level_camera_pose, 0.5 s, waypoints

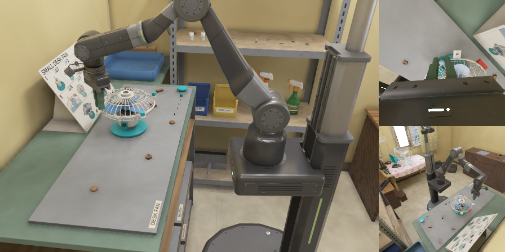R -316 550 1081, 0 100 0, -64 0 77, 15. Base. Camera 1578, 1 51 86, 100 -1 0
R421637520500600500436500577015 B500500500

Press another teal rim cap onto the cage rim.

R415636529500600500440500580000
